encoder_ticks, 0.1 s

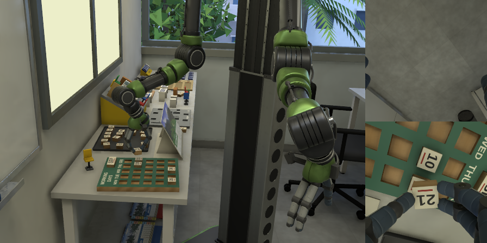R joints 6 -5 80 5 -110 8, 347 -240 87, 6 -2 -100, 97 -24 7, 25, tips 0 -22 145, 12 21 147, -12 20 147. L joints 41 32 53 -28 -115 -46, 442 594 234, 0 0 -100, -100 0 0, 126, tips 0 75 145, 12 -74 147, -12 -74 147. Torso joints 840. Base. Camera 1198 956 720, -64 -69 -33, -74 67 3
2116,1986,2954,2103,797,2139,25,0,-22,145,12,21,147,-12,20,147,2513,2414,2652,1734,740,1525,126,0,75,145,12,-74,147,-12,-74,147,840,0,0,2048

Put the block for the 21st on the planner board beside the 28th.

1920,2029,2911,2046,797,2042,10,0,-11,142,12,12,144,-12,11,144,2513,2414,2652,1734,741,1525,126,0,75,145,12,-74,147,-12,-74,147,840,0,0,2048
